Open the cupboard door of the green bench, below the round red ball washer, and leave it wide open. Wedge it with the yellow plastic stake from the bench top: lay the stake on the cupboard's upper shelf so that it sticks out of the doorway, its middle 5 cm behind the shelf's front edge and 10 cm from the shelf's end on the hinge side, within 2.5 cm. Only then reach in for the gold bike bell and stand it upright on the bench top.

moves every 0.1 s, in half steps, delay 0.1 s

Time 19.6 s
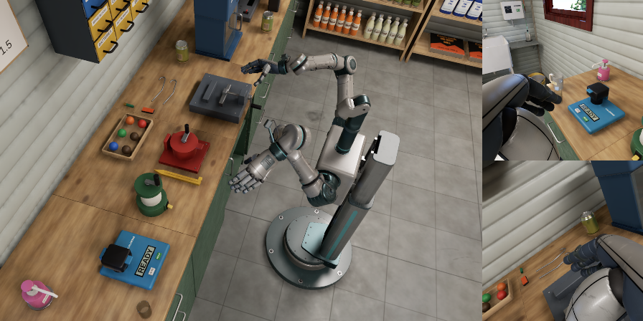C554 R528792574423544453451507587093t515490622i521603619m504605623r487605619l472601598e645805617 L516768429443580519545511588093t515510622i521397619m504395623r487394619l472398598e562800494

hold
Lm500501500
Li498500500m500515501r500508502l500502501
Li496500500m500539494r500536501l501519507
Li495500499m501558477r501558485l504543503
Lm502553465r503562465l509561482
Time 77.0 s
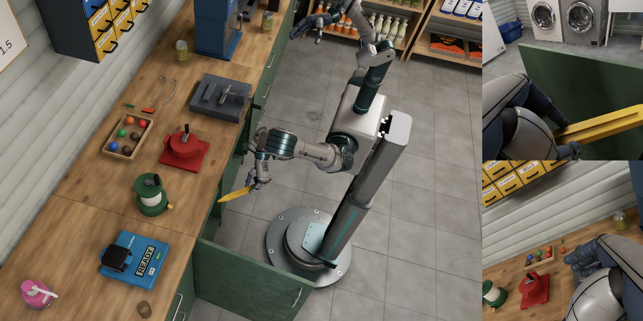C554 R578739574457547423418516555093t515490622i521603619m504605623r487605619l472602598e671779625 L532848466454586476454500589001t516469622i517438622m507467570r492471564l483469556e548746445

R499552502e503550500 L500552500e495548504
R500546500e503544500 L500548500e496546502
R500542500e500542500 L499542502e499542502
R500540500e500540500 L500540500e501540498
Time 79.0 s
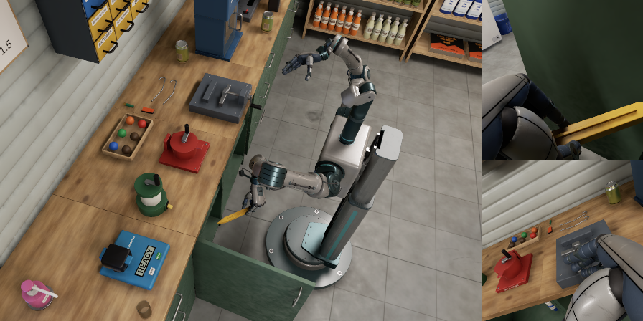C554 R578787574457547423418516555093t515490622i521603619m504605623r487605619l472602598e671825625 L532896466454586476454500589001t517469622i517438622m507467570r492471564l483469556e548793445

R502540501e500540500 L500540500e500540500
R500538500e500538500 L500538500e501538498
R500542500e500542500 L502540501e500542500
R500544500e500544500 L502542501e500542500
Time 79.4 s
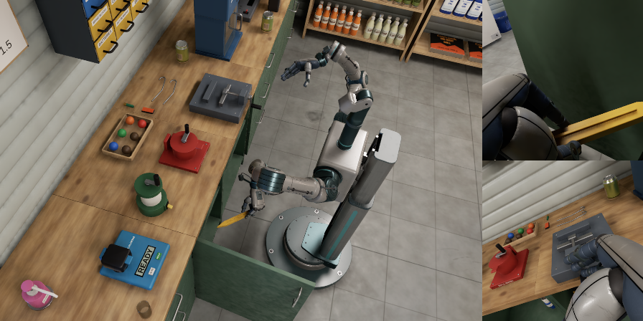C554 R578796574457547423418516555093t515490622i521603619m504605623r487605619l472602598e671834625 L532905466454586476454500589001t517469622i517438622m507467570r492471564l483469556e548801445

R500544500e500544500 L500544500e500544500
R500544500e500544500 L500544500e500544500
R500542500e500542500 L500542500e500542500
R500540500e500542500 L500542500e501542498
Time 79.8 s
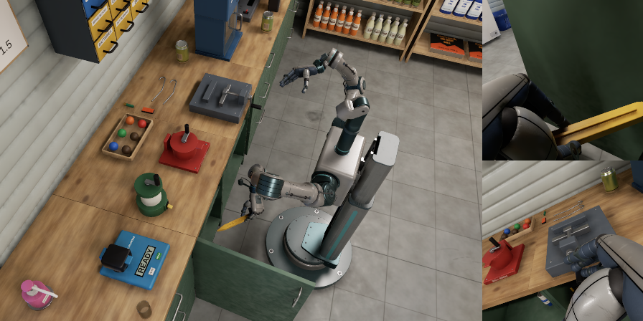C554 R578805574457547423418516555093t515490622i521603619m504605623r487605619l472602598e671843625 L532914466454586476454500589001t517469622i517438622m507467570r492471564l483469556e548811445

R500542500e500542500 L500542500e501542498
R500544500e500544500 L500544500e500542500
R500542500e500542500 L500542500e500542500
R500542500e500542500 L500542500e500542500
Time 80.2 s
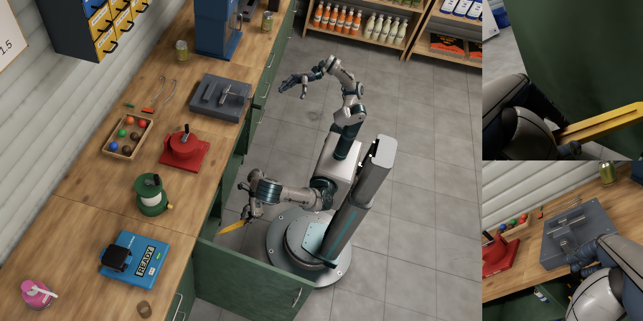C554 R578814574457547423418516555093t515490622i521603619m504605623r487605619l472602598e671853625 L532924466454586476454500589001t517469622i517438622m507467570r492471564l483469556e548820445

R500542500e500542500 L500542500e501542498
R500544500e500544500 L500544500e500542500
R500542500e500542500 L500542500e501542498
R500538500e497540500 L500538500e502540497
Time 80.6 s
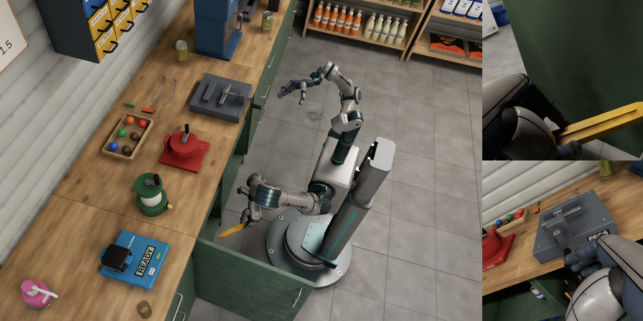C554 R578822574457547423418516555093t515490622i521603619m504605623r487605619l472602598e671862625 L532932466454586476454500589001t517469622i517438622m507467570r492471564l483469556e548829445

R500530500e496534502 L500530500e506534495
R500524500e497526500 L500524500e505526496
R500520500e500518500 L500518500e501518498
R500512500e500512500 L500512500e500510500
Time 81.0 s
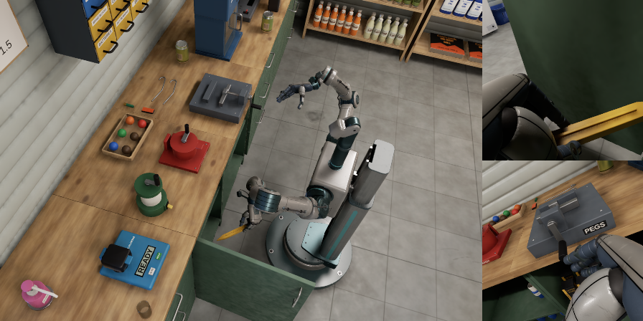C554 R578830574457547423418516555093t515490622i521603619m504605623r487605619l472602598e671869625 L532939466454586476454500589001t517469622i517438622m507467570r492471564l483469556e549837445

hold
hold
hold
hold
L471502486500510500500
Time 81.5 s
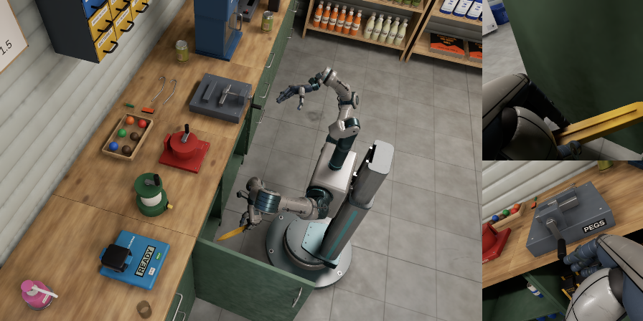C554 R578831574457547423418516555093t515490622i521603619m504605623r487605619l472602598e671871625 L532940466454586476454500589001t517469622i517438622m507467570r492471564l483469556e549838445

L438504473500520500500
L418506463502528501500
L406506456502534501500
L401504453499536502500
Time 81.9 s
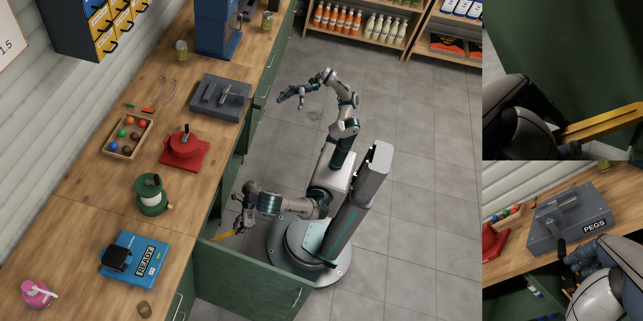C554 R578831574457547423418516555093t515490622i521603619m504605623r487605619l472602598e671871625 L521941461452586483466500594001t517469622i517438622m507467570r492471564l483469556e551837441

L399504452499536502500t503472488
L398506451499536502500
L399510449499536502500
L404516455500534503500
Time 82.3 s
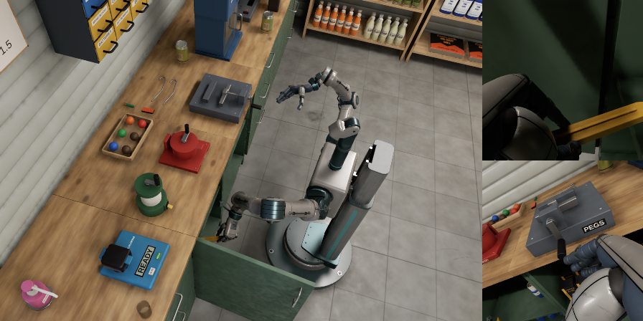C554 R578831574457547423418516555093t515490622i521603619m504605623r487605619l472602598e671871625 L499942451449586496492500600001t517469622i517438622m507467570r492471564l483469556e554837434

L415520464502530501500
L431520472500524500500
L448516480499518502500
L459514485499516502500
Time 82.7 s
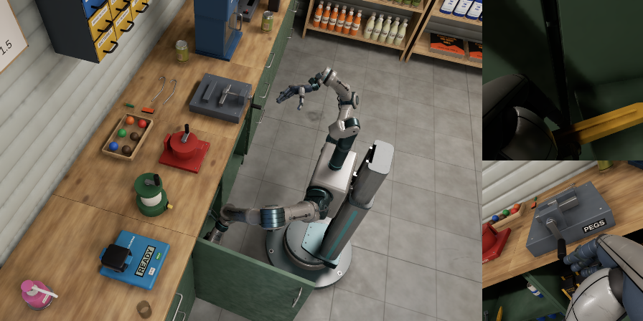C554 R578831574457547423418516555093t515490622i521603619m504605623r487605619l472602598e671871625 L481946443449586507513500599001t516469622i517438622m507467570r492471564l483469556e553842428

L467512488500512500500
L482508494502506501500
hold
L500500500
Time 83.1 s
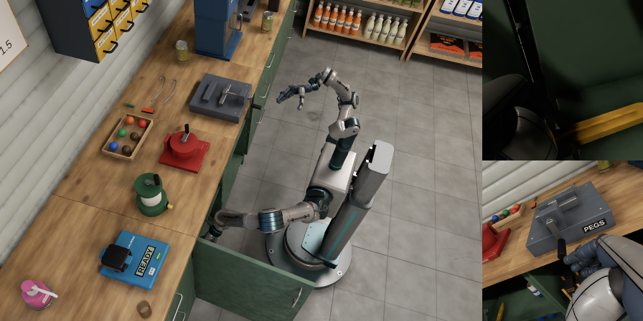C554 R578831574457547423418516555093t515490622i521603619m504605623r487605619l472602598e671871625 L475948441450586512522500598001t516469622i517438622m507467570r492471564l483469556e552845427

hold
hold
L497504500500504500500
L496508502500510500500
L497512500500510500500
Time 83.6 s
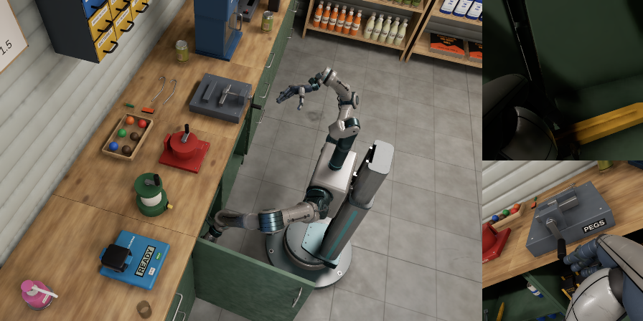C554 R578831574457547423418516555093t515490622i521603619m504605623r487605619l472602598e671871625 L474948441449585512522500598001t516469622i517438622m507467570r492471564l483469556e552845426

L500512500
L500512500
L497510500500500500500
L500500500
